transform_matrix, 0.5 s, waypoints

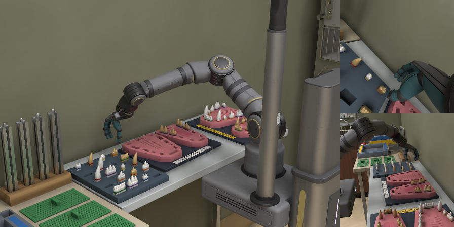R 530 265 890, 0 0 -100, 100 2 0, 38, tips 13 14 105, 18 65 106, 3 65 105. Base. Camera -822 1307 1605, 67 -66 -34, -70 -71 0
matrix: -0.017 1.000 0.001 0.530 1.000 0.017 0.001 0.265 0.001 0.002 -1.000 0.890; gripper: 0.038; thumb: 0.013 0.014 0.105; index: 0.018 0.065 0.106; middle: 0.003 0.065 0.105
base: 0.000 0.000 0.000

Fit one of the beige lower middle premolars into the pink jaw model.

matrix: -0.015 1.000 0.003 0.530 1.000 0.015 0.001 0.267 0.001 0.003 -1.000 0.865; gripper: 0.025; thumb: 0.013 0.021 0.105; index: 0.018 0.059 0.106; middle: 0.004 0.060 0.105
